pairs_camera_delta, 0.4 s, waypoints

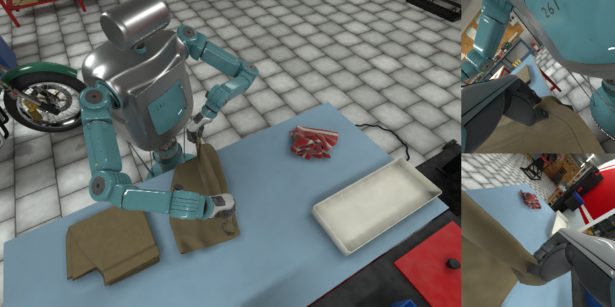R -26 198 832, 2 59 80, 90 -37 24, 2, tips 16 32 124, 21 50 125, 4 49 126. L -149 -64 1072, -5 62 78, 83 -40 37, 0, tips 15 -34 125, 22 -48 125, 4 -49 124. Base. Camera 956, -2 -59 -81

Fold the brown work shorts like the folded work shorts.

R: position x=+2 y=+0 z=+1 rotation rx=+0.0 ry=-0.1 rz=+0.1 grip=-2 thumb thumb_x=+3 thumb_y=+29 thumb_z=-12 index index_x=-2 index_y=-19 index_z=-10 middle middle_x=+2 middle_y=-11 middle_z=-7 | L: position x=+2 y=+0 z=+1 rotation rx=+0.0 ry=-0.2 rz=+0.1 thumb thumb_x=+3 thumb_y=-31 thumb_z=-14 index index_x=-3 index_y=+20 index_z=-10 middle middle_x=+1 middle_y=+7 middle_z=-4 | base forward=+1 left=+0 turn_left=+0.0
